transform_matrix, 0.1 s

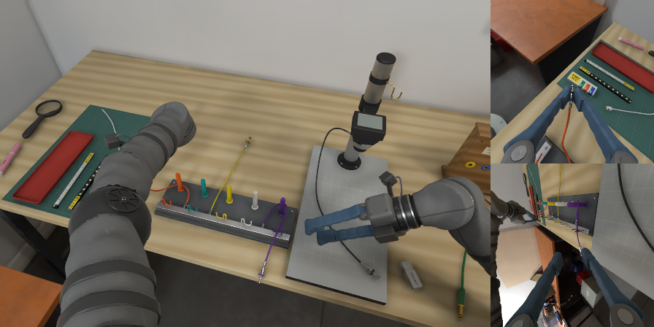R 448 -86 124, 30 76 -58, -13 -57 -81, 41. L 707 344 83, 1 71 -70, 100 1 2, 5. Camera 145 157 746, 64 -17 -75, -25 -97 1
right matrix: 0.946 -0.127 0.300 0.448 -0.317 -0.566 0.761 -0.086 0.073 -0.815 -0.575 0.124; gripper: 0.041
left matrix: -0.022 1.000 0.013 0.707 0.703 0.007 0.711 0.344 0.711 0.025 -0.703 0.083; gripper: 0.005

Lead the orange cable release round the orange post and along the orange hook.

right matrix: 0.945 -0.127 0.300 0.448 -0.317 -0.566 0.761 -0.086 0.073 -0.814 -0.576 0.124
left matrix: -0.208 0.972 -0.113 0.668 0.702 0.229 0.674 0.338 0.681 0.061 -0.730 0.086; gripper: 0.000
